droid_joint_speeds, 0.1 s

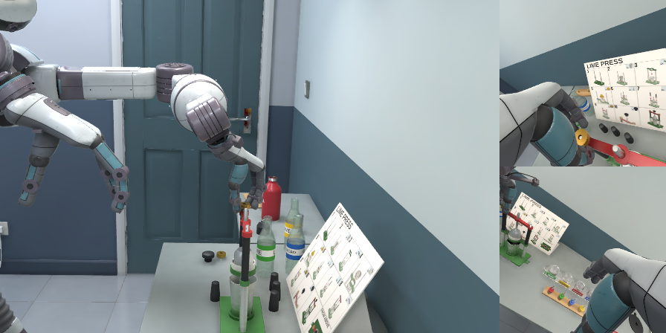R joints -1 65 59 129 79 -98 17, 433 -542 445, 0 0 -100, 100 0 0, 119, tips 21 -14 152, 30 130 154, 6 130 155. L joints 111 11 -96 91 62 -104 121, 734 -101 291, -1 -2 -100, -73 -69 2, 34, tips 22 -31 153, 30 -85 155, 6 -85 155. Torso joints 510. Base. Camera 658 -1318 702, 7 97 -25, 100 -6 4

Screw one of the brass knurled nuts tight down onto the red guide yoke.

[0.00, 0.02, -0.01, -0.01, 0.00, 0.01, 0.01, 0.00, 0.000, 0.000, 0.000, 0.000, 0.000, 0.000, 0.000, 0.000, 0.000, 0.42, -0.51, -0.65, -0.90, 1.46, -0.16, 1.54, 0.72, 0.000, 0.000, 0.000, 0.000, 0.000, 0.000, 0.000, 0.000, 0.000, -0.003, 0.000, 0.000, 0.00]
